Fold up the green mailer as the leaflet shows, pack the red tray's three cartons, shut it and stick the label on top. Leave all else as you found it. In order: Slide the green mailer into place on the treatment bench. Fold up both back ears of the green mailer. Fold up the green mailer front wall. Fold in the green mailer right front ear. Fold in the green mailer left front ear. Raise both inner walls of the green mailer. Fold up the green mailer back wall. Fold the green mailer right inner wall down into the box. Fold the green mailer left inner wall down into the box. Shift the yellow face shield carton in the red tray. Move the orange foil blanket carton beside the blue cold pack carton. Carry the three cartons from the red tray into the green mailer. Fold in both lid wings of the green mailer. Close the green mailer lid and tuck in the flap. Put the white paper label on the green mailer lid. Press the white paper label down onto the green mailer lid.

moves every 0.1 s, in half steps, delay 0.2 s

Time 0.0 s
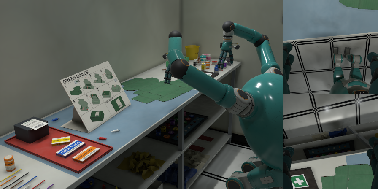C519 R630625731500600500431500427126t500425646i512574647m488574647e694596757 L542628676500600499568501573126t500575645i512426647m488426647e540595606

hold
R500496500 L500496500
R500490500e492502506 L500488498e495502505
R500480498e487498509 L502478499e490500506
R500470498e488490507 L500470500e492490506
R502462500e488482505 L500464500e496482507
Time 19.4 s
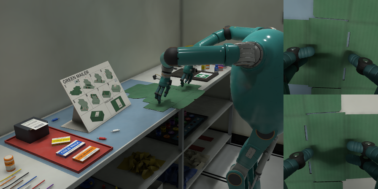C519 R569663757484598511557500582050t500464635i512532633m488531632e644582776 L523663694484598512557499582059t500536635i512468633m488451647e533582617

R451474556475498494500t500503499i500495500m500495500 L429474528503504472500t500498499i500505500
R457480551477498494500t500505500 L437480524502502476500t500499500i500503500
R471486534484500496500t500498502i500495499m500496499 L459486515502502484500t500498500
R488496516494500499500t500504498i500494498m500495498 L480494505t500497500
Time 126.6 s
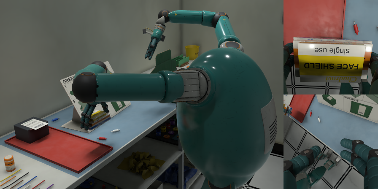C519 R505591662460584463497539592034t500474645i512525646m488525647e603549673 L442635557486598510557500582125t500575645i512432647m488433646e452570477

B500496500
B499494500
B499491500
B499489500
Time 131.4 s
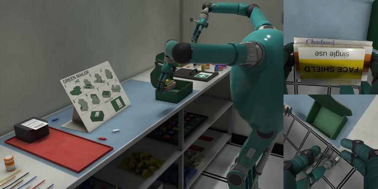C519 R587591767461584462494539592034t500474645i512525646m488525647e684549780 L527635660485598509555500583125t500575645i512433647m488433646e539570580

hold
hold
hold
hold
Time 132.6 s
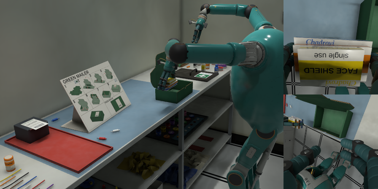C519 R585591766462578450527561575034t500474645i512525646m488525647e682550781 L531635672485598509555500583125t500575645i512433647m488433646e537572590

R477510494436564466500 L535506585
R475510494442558467500 L534508580
R474514496447552471500 L531510576500500498500
R473512493456544477500 L528510571
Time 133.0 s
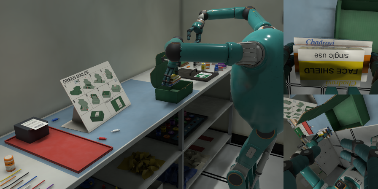C519 R580593765453561437570570516034t500474645i512525646m488525647e680553782 L539637692485598509555501583125t500575645i512433647m488433646e535575611

R473512493464538479500 L529512567
R471510493471530483500 L532516561
R469512490476522488500 L531518559
R467512492483516492500 L528526554
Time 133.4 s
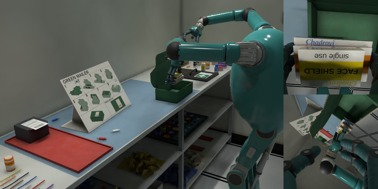C519 R573596763442551436579554472034t500474645i512525646m488525647e679555783 L545640707486599509555500583125t500575645i512433647m488433646e537578627

R467512492491510496500 L525534547
R461514491 L515544530
R455518489 L505552514502500500500
R449520488500500500500 L499560506
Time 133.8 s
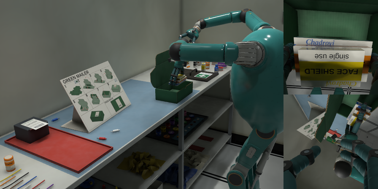C519 R566598762438548437578546458034t500474645i512525646m488525647e675557783 L551646719486599509555500583125t500575645i512433647m488433646e542581640

R449520488 L495564503501500502500
R461516491e461504492 L493556502503500505500
R473510493 L493546504505500505500
R486504497 L490534508506500508500
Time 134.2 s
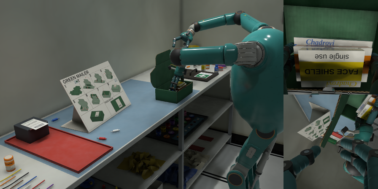C519 R555603759439548437579546458034t500474645i512525646m488525647e665560783 L550660720484598510555500583125t500575645i512433647m488433646e543588642

L490530508508500510500
L492522506506500508500
L495518503503500505500
L498510501
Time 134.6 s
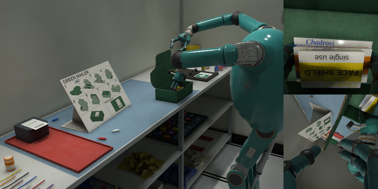C519 R553604758438547437578546458034t500474645i512525646m488525647e661560782 L548667721478597515555500583125t500575645i512433647m488433646e544593642

hold
hold
hold
hold
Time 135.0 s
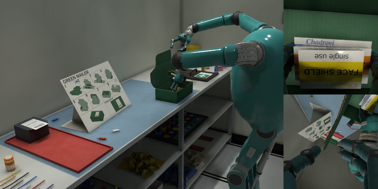C519 R553604758438547437578546458034t500474645i512525646m488525647e661560782 L548668722477596515555501583126t500575645i512433647m488433646e545594643

hold
hold
hold
R498496501
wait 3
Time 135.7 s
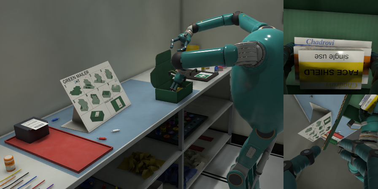C519 R553604758438547437578546458034t500474645i512525646m488525647e661560782 L548668722477596515555501583126t500575645i512433647m488433646e545594643

L500500500500500500500
hold
hold
hold
hold
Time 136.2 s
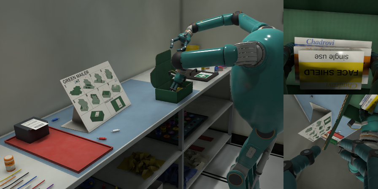C519 R553603759438548437578546458034t500474645i512525646m488525647e661560782 L548668722477596514555501584125t500575645i512433647m488433646e545594643

L500500500
hold
hold
R490510489 Lt500494502i500506501m500508502
R480518481 Lt500498501i500502501m500502501
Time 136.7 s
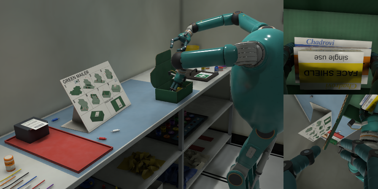C519 R553603759438547437578546458034t500474645i512525646m488525647e661560782 L548668722477596515555501583125t500575645i512433647m488433646e545594643

R475520475 Lt500501500i500499500m500499500
R477516478502500500500 Lt500502499i500497500m500497500
R480516479 L498504500t500503499i500496500m500497500
R483514484501498502500 L498508500502500499500t500504498i500495499m500495500
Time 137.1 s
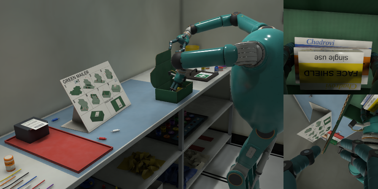C519 R549606755438547437578546458034t500474645i512525646m488525647e657561781 L548668722477596515555501583126t500577645i512432647m488432646e545594643

R485512486501498502500 L499514498t500507495i500490496m500488496
R486510488501498502500 L497522497t500503497m500487495
R488506489503498503500 L497522497t500501499m500489495
R490504491505498503500 Lt500499501i500497498m500495498
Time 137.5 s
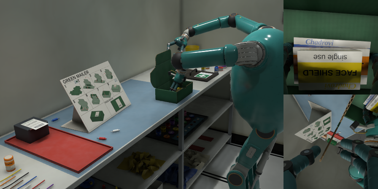C519 R546609751439548437578548460034t500474645i512525646m488525647e654563780 L548669722477596515555500583126t500582642i512426646m488425645e545594643

R493498494508494508500 L497510497502500499500
R497496497512490511500 L497508495m500501501
R499498498519486517500 Lm500502502
R499498498523482524500 Lt500498500m500503502
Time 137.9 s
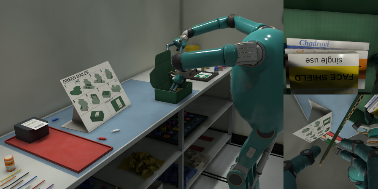C519 R544610749439548437577552464034t500474645i512525646m488525647e652564780 L547670722476596514555501583126t500583641i512420643m488414640e545595643

R499496496526480527500 Lm500504503
R500498498528482527500 Lt500498501m500505503
R503500497526484529500 Lt500501500i500499500m500506503
R506502493526484529500 Lt500497501i500502501m500508503
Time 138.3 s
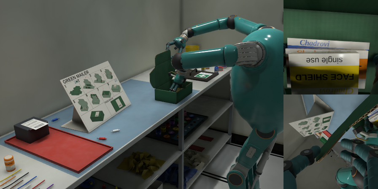C519 R544609748439548437571569484034t500474645i512525646m488525647e652566780 L547670722476596514555501583126t500582641i512419643m488415641e545595643

R509504490528486529500e519504507 Lt500493503i500506503m500510504
R511506488529486532500e523504508 Lt500494503i500505502m500509504
R511508490531484532500t500501501 Lt500494503i500504501
R511512490533484533500 Li500502501
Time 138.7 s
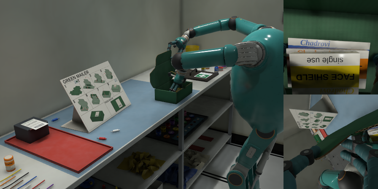C519 R545610747436547439554584507035t500473645i512526647m488525647e656568782 L547670722476596514555501583126t500581641i512421643m488416641e545595643

R511514490537484534500t500502500i500498500m500498500 Lt500495503i500502502m500511506
R508518492540484537500t500507498i500495499m500496499 Lt500496502i500501501m500510505
R508520494540484539500i500495499m500496499 Lt500497502
R505522495540482539500t500505499m500498499 Lt500499501i500500499m500509504
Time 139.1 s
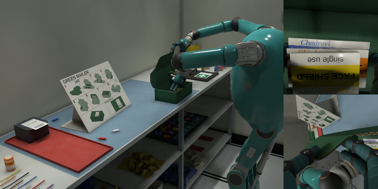C519 R548611745431544442530590533036t500472646i512526647m488525647e661571784 L547670722476596515555501583126t500579643i512424645m488416641e545595643

R504524499543482541500t500504499i500497499 Lt500499500i500499500m500508504
R502526499545482542500t500503499m500502500
R502526500548484540500t500502500i500498500 Lt500501499i500497498m500504501
R502522500546486538500t500504500
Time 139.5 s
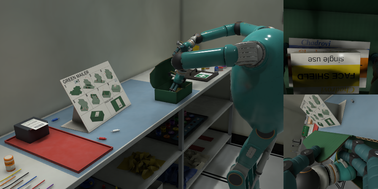C519 R550615744426539445498580560033t500473645i512525646m488521646e666579785 L547670722476596514555501583126t500579643i512423645m488417642e545595643

R500516502532490528500t500506499i500496500m500499500 Lm500504501
R498510501519492517500i500496499m500498500e502514500 Li500498499
R498504501511496507500i500497499m500499500e498502500 Li500499500m500504503
R498502501504498501500t500503499m500499500 Lt500497502i500502502m500507504
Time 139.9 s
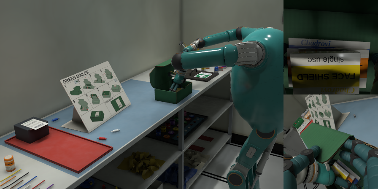C519 R550619744421534449472554579033t500473646i512525647m488523646e669587785 L547670722476596514555501583126t500580642i512421643m488416641e545595643

R498498501495500497500i500498499 Lt500494503i500505503m500509505
R498498501488504491500t500502500i500499500m500502501 Lt500495502i500504502m500508504
R496494501476510480500 Lt500497501i500501500m500507503
R493490502462514468500t500501500m500500501 Lt500496502i500503501m500511506
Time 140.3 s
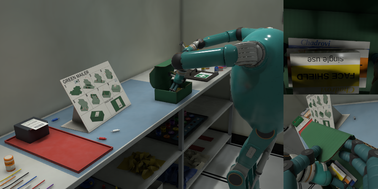C519 R550620744421534449471552580031t500474646i512524647m488521646e669587785 L547670722476596515555501583126t500580643i512422644m488416641e545595643

R493488504447520456500 Lt500497502i500502501
R493486502437526447500m500499500 Lm500510505
R491482504426532439500t500500499i500501500m500503500e475442494 Lt500498501i500500501
R489480503424532438500e473446491 Lm500509504
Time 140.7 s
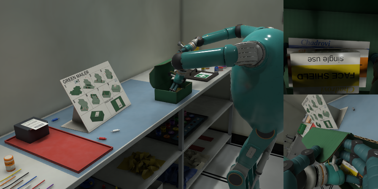C519 R549617744424538447494576564032t500474646i512524647m488522647e667581785 L547670722476596515555501583126t500579643i512424645m488416642e545595643

R491486504452520460500
R498496501483506486500 Lt500502498i500497497m500503501
R500500500t500500501
Lt500502499
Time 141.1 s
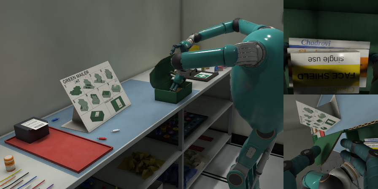C519 R548614745429542444538591520033t500474645i512525647m488525647e662571784 L547670722476596514555501583126t500579643i512423646m488417642e545595643

R503496503 L500506498504500501500
R525484516 L502480492511500513500
R546470532 L504450484521500524500i500499500
R555464536 L507424479523500530500i500499500m500501501
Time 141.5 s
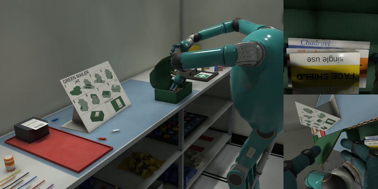C519 R548613745429542444538590519034t500474646i512525647m488525647e662571784 L547670722475596515555501583126t500581642i512421643m488416641e545595643

R550472533t500502500i500499500m500499500 L513420472520500528500i500499500
R533484527502498500500t500505498i500497499m500496499 L519416465517500523500
R518496521506494501500t500501500i500499500m500499500 L517414455512504517500
R508504518516484504500i500499500m500499500 L493420436506520510500
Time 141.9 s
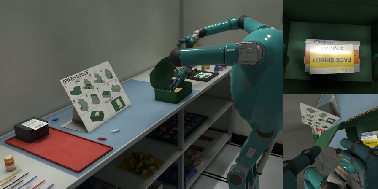C519 R559606753429542444538591519033t500474646i512525647m488525647e674567785 L549656718457586529555500583126t500582642i512419642m488419643e541587636

R504506519527472509500 L464432419498536500500t500495503i500504502m500506503
R498508518538462511500 L446448417491546487500t500487504i500511504m500514504e482434345
R494512517544458513500 L440458424486550480500t500488503i500511504e502430356
R492510517546454513500t500501500 L442462434485550478500i500508502m500510501e514442382
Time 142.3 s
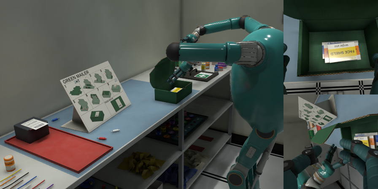C519 R562606757434546441531589534030t500475646i512523646m488523647e674568785 L547638705456581539567500575126t500581643i512420643m488420643e536576618

R492510517548450514500 L444464443484548480500t500498500i500512501m500512500
R490512514552448515500e446488487 L447470448484550480500i500513500m500512500
R490512514557442518500e444484484 L450468459487554486500t500494500i500512500m500512500
R488512516567434520500e445480480 L447464479495560497500t500490500i500512500m500512500
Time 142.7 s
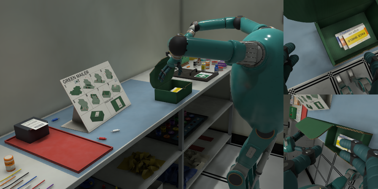C519 R561608761450561438504573568030t500476646i512523646m488523647e663568784 L535629690484590541588494546117t500569646i512433647m488436647e538564592

R488512516571430521500e450478477 L438460501501566506500t500490500i500512500m500512500
R488516516566434518500e462480480 L424462525503570511500t500491500i500512500m500512500
R488512514556446516500 L420464540505566512500t500492500i500512500m500512500
R491512510542460512500 L426474544506558510500t500491500i500512500m500512500
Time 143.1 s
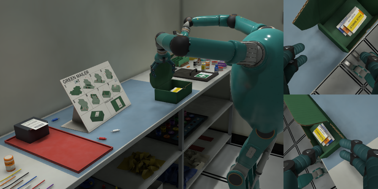C519 R559611765467581452457532584030t500476646i512523646m488523647e652564780 L523621684505592539600492505093t500560646i512449647m488451647e538564589

R494504507527472509500 L442478535506542510500t500491500i500512500m500512500
R500504502514486503500 L469490519502522507500t500490500i500512500m500512500
L488496507501508504500t500490500i500512500m500511500
Lt500490500i500510500m500505500
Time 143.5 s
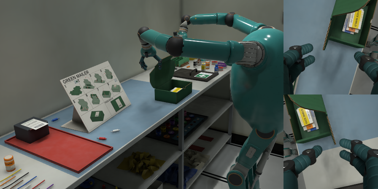C519 R557614768471591470429501571030t500476646i512523646m488523647e648561778 L508615693516591538593499464068t500550646i512463647m488466647e536567605

L498502500500500500500t500489500i500505500m500505500
Lt500488500i500504500
Lt500487499i500502500m500502500
Lt500494498i500506499m500505499
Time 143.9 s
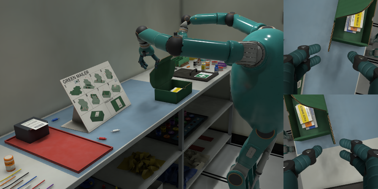C519 R557614767471591471428499569030t500476646i512523646m488523647e648561777 L507614693516591538592501460045t500537646i512475647m488475647e536567608

Lt500497500i500501500m500501500
R500502500 Lt500495499i500503499m500504499
L500500500t500487497i500508498m500508498
Lt500498500i500498500m500498500
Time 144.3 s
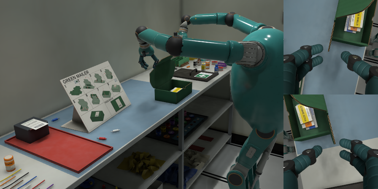C519 R557614767471591471428499569030t500476646i512523646m488523647e648561778 L506614694516591538592501460031t500527645i512479646m488479646e536567608

Li500496501
hold
R499502498500498500500t500501500 L500502502t500502501i500498501m500498501
R486522497498492500500i500499500m500499500 L499522512500506500500
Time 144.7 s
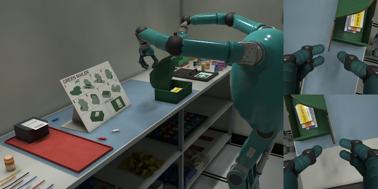C519 R557614768471591471428499570030t500476646i512523646m488523647e648561778 L506614694516591538592501460025t500521645i512480646m488480646e536567608

R472546495499484498500t500504500i500497500m500497500 L500546525499514498500t500498500i500503500m500503500
R470554495499482498500t500505500i500495500m500495500 L502552527497518495500t500495500i500505500m500505500
R477544492498480500500i500495500m500495500 L503544523499518498500i500505500m500505500
R488534491500480500500t500503499i500498500m500498500 L506534516500520500500t500494499i500505499m500504499
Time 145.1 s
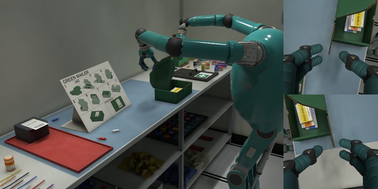C519 R554619767474591469424501565027t500478646i512522646m488522647e644564776 L507619696518591536590500455028t500523645i512478647m488478647e535570612

R492528490502480500500t500509497i500494498m500494498 L507528512502520500500t500499500i500502500m500502500
R495516495500486500500t500501500i500499500m500499500 L504518507502514500500
R499508498t500498501
hold
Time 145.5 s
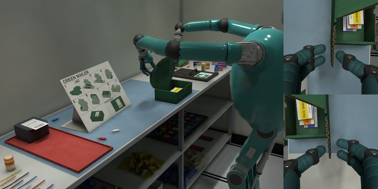C519 R551627765479591465415501552016t500484645i512517646m488517646e637570773 L508627700525591533582499443017t500517645i512484646m488483646e536575619

hold
Rt500503500i500497500m500497500 Lt500497500i500504500m500503500
Rt500505500i500496500m500495500 Lt500496500i500505500m500505500
Rt500505500i500496500 Lt500496500i500505500m500505500
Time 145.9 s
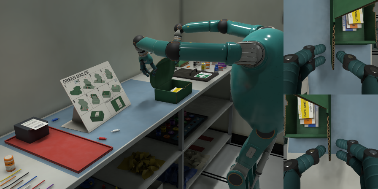C519 R551628764480591464414501550017t500482645i512517646m488517646e636571772 L508628700525591533580499441018t500518645i512483647m488483647e536576620

Rt500505500i500496500m500495500 Lt500496500i500505500m500505500
Rt500505500i500495500m500495500 Lt500496500i500505500m500505500
Rt500505500m500495500 Lt500496500i500506500m500505500
Rt500505500i500495500m500495500 Lt500495500i500506500m500505500
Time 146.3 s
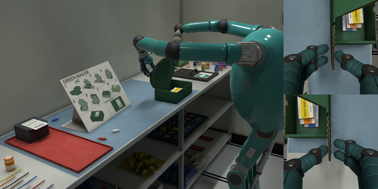C519 R551628764480591464414502550007t500488645i512513646m488512646e636571773 L508628700525591533580499441008t500514645i512489647m488488647e536576620

Rt500501500i500495500m500495500 Lt500495500m500505500
Rt500502499i500499499m500498499 Lt500497499i500504498m500502499
Rt500507497i500496498m500495498 Lt500492496i500507496m500505497
Rt500513494i500493496m500493496 Lt500488493i500511494m500509495
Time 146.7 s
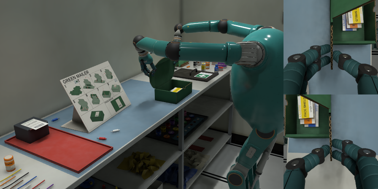C519 R551628764480591464414501550000t500491646i512509647m488508647e636571773 L508628700525591533581499441000t500510646i512493648m488493647e536576620

Rt500514493i500491496m500491496 Li500510495m500508496
Rt500514493m500490495 Lt500488494i500511495m500509496
Ri500491496
hold
Rm500490496
hold
